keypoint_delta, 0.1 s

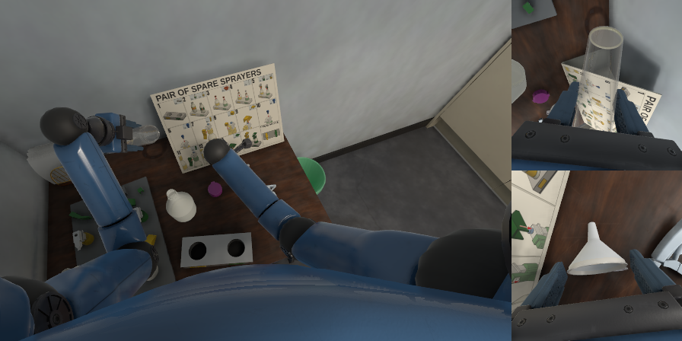R -68 794 417, 17 96 21, 78 0 -62, 94. L -345 579 418, 15 85 50, -4 -50 87, 52. Base. Camera 830, 0 88 47, 100 0 0

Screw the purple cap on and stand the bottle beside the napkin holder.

R500499499500500500500501500 L500500500500504491500495508 B500500500
